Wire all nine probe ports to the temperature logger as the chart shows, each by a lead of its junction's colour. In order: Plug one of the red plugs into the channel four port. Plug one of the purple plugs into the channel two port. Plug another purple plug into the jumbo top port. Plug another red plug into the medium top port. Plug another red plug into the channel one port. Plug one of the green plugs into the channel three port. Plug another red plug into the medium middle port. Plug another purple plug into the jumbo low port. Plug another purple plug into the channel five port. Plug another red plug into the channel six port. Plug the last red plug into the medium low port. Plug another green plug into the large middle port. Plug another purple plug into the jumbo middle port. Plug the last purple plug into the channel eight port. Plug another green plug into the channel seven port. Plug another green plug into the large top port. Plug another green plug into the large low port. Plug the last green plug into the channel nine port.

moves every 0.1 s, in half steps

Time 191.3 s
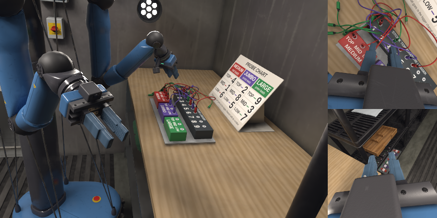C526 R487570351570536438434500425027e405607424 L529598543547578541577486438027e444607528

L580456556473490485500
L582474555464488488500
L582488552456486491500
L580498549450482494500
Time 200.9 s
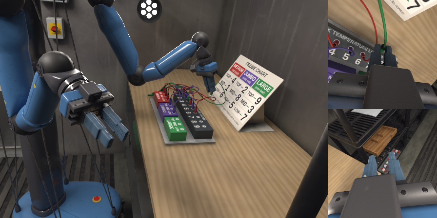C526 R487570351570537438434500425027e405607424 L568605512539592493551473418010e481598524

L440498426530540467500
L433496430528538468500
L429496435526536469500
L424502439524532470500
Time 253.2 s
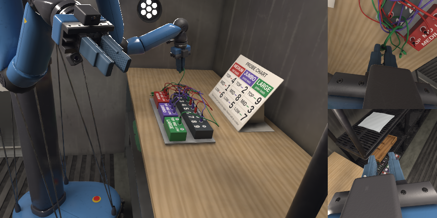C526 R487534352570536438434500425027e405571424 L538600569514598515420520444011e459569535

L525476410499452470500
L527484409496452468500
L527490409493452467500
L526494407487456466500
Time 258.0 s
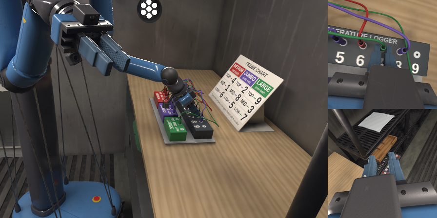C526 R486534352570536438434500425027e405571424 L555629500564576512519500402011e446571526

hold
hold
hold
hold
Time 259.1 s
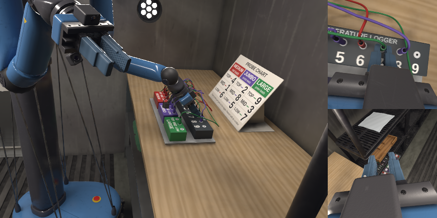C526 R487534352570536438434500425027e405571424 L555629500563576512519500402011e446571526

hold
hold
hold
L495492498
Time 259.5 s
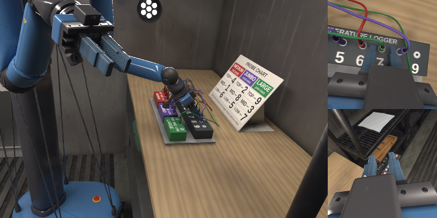C526 R487534351570536438434500425027e405571424 L555629500563576512519500402027e446571526

L479478496
L472462495501500502500
L477452499504502502500
L484444504509508504500
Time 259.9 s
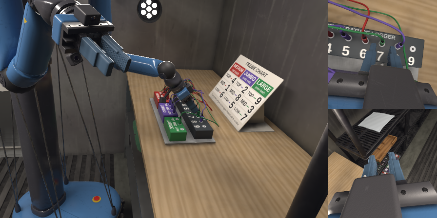C526 R487534352570536438434500425027e405571424 L551623500563577513519501402027e442571528

L482436513519516510500
L480434521529522515500
L477438532536528519500
L475444542537532520500
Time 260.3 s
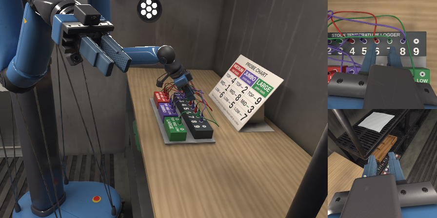C526 R487534351570536438434500425027e405571424 L547609503558579517504518402027e441571529

L473454550536536523500
L471464553535538526500
L471472558535540529500
L472480560533542530500
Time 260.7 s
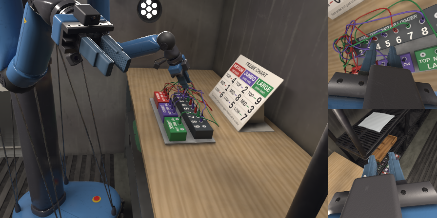C526 R487534352570536438434500425027e405571424 L540599516548584525467543416027e440571529

L473486559530542529500
L473490559528544530500
L473492559527546531500
L475494558522548531500
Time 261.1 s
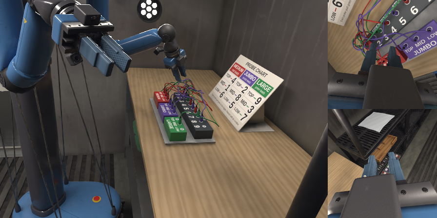C526 R487534351570536438434500425027e405571424 L534596529538588528432547443027e438571529

L475498558519548530500
L475498558519548529500
L475500558517550530500
L475500558514552529500
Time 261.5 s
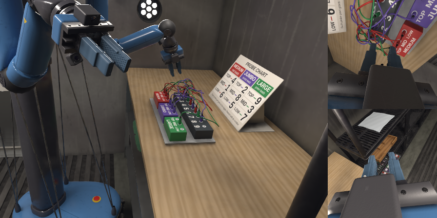C526 R487534352570536438434500425027e405571424 L528596541528592528408534480027e438571529

L475502558510552526500
L476504559509550525500
L475504562508550523500
L477506561506548522500
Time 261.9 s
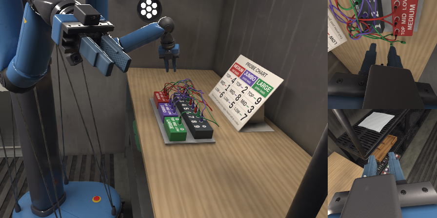C526 R487534351570536438434500425027e405571424 L523597555520595525403516519027e438571528

L478508558505544520500
L480508557504540516500
L480510555502536512500
L485510550501528511500
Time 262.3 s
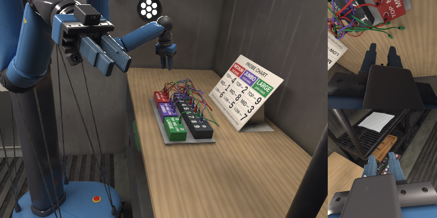C526 R487534352570536438434500425027e405571424 L518599567515597521413503548027e440571528

L489508541501518506500
L493506529502510503500
L496504514
hold
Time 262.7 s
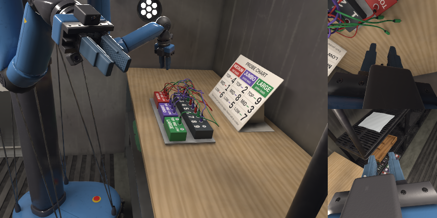C526 R487534352570536438434500425027e405571424 L517601574514597520417500556027e441571528

L499500498500500500500
hold
L504504502500496500500
L509518508500486500500
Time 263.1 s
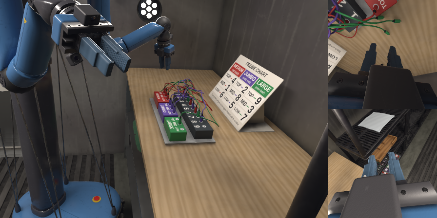C526 R487534351570536438434500425027e405571424 L517601574514597520417500555027e442571528

L515532514501472502500
L518544520504458502500
L517550522505446502500
L516552523509440500500
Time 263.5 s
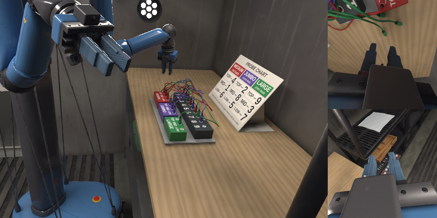C526 R487534352570536438434500425027e405571424 L521610578505597525404498528027e446571531

L514554520511442499500
L510556517511448496500
L506552515511460496500
L501544511508474498500
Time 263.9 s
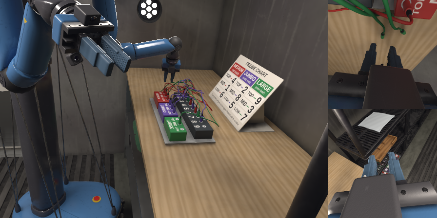C526 R487534352570536438434500425027e405571424 L523622582495594534401499489027e451570532

L499532507503488498500
hold
L500502500500500500500
hold
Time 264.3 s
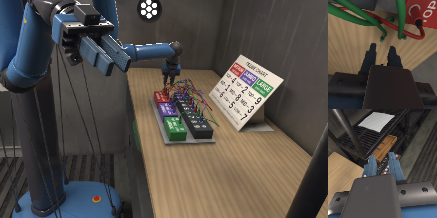C526 R487534352570536438434500425027e405571424 L523627583494594535401500484027e452570533

L500500500
L498506505500500500497
L497520515
L495532524500498500500
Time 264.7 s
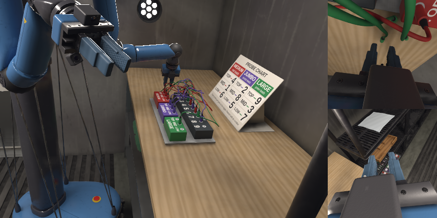C526 R487534351570536438434500425027e405571424 L523629584494594535401500483023e453570533

L493542529
L495544528
L495540524
L495534516
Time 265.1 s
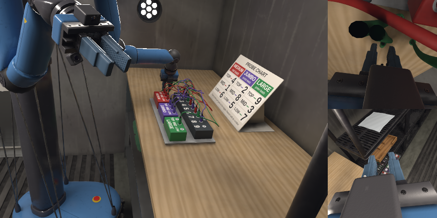C526 R487534352570536438434500425027e405571424 L521639591493594535402500483024e455570535

L497524511
L498514505
hold
hold
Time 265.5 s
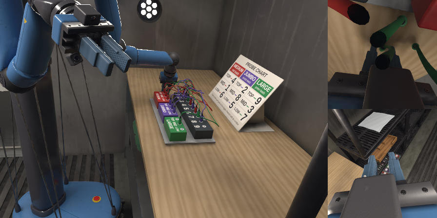C526 R487534352570536438434500425027e405571424 L521642592494594535402500483024e456570536

L500500500499500498477
hold
hold
hold
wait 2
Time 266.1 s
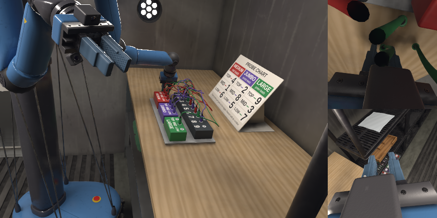C526 R487534352570536438434500425027e405571424 L521642592494594534402500483023e455570536

hold
hold
hold
hold
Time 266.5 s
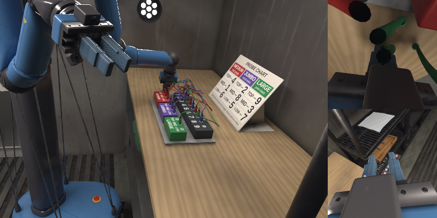C526 R487534352570536438434500425027e405571424 L521642592494594534402500483010e455570536

hold
L499482498
L499462498
L500446496
